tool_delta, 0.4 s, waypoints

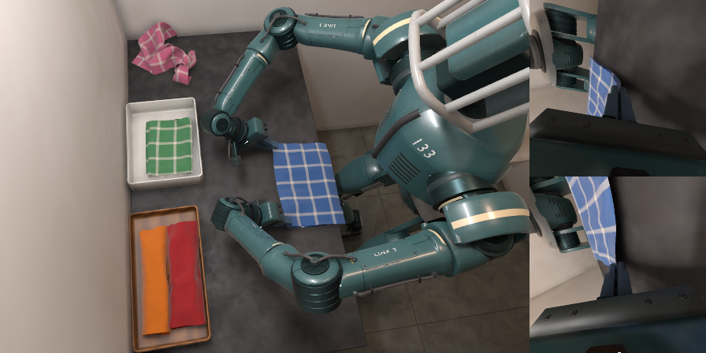R 84 1029 569, 75 66 7, -65 75 -10, 3. L 117 1029 343, 73 67 15, -66 74 -10, 2. Camera 1063, 5 91 42, 100 -6 0

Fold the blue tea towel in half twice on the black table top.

R502529471500500500501 L499528472499500500498
